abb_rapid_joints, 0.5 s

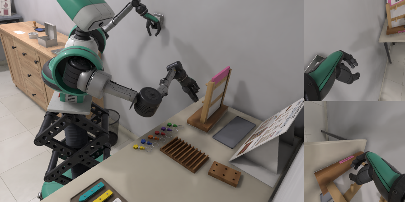R joints 78 20 -74 87 34 -77 -23, 623 -42 107, 52 -58 -63, 40 81 -42, 19, tips 15 30 124, 24 64 125, 6 64 125, -10 40 66, -22 39 59. L joints 27 74 22 112 79 -95 14, 445 424 331, 6 -2 -100, -100 5 -6, 21, tips 15 -29 124, 24 -65 125, 7 -65 125, -10 -40 66, -22 -39 59. Torso joints 229. Base. Camera 192 -1067 738, 16 84 -52, 99 -14 6
T_ROB_R: MoveAbsJ [77.6,19.9,-74.5,87.0,34.1,-77.0,-23.2], vmax, fine, tool0;
T_ROB_R: g_MoveTo 19.0;
T_ROB_R: Set_thumb [14.9,29.7,124.2];
T_ROB_R: Set_index [24.3,63.5,125.2];
T_ROB_R: Set_middle [6.5,64.0,124.9];
T_ROB_R: Set_ring [-10.1,40.1,65.7];
T_ROB_R: Set_little [-21.5,38.7,59.5];
T_ROB_L: MoveAbsJ [27.2,74.0,22.4,111.6,78.9,-94.7,13.7], vmax, fine, tool0;
T_ROB_L: g_MoveTo 21.0;
T_ROB_L: Set_thumb [15.1,-28.9,124.2];
T_ROB_L: Set_index [23.7,-65.0,125.3];
T_ROB_L: Set_middle [6.7,-65.0,125.1];
T_ROB_L: Set_ring [-10.1,-40.4,66.2];
T_ROB_L: Set_little [-21.6,-39.5,59.2];
Set_torso [229.5];
Set_base [0.0,0.0,0.0];

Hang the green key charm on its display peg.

T_ROB_R: MoveAbsJ [66.3,37.2,-58.0,98.1,62.8,-74.4,-23.1], vmax, fine, tool0;
T_ROB_R: g_MoveTo 19.1;
T_ROB_R: Set_thumb [15.0,30.0,124.2];
T_ROB_R: Set_index [24.3,63.6,125.1];
T_ROB_R: Set_middle [6.5,64.1,124.9];
T_ROB_R: Set_ring [-10.1,40.2,65.6];
T_ROB_R: Set_little [-20.7,38.6,58.7];
T_ROB_L: MoveAbsJ [27.2,74.0,22.4,111.5,78.9,-94.6,13.7], vmax, fine, tool0;
T_ROB_L: g_MoveTo 20.7;
T_ROB_L: Set_thumb [15.3,-29.0,124.3];
T_ROB_L: Set_index [23.3,-64.6,125.3];
T_ROB_L: Set_middle [6.7,-64.5,125.0];
T_ROB_L: Set_ring [-10.1,-40.5,65.7];
T_ROB_L: Set_little [-21.5,-39.5,59.0];
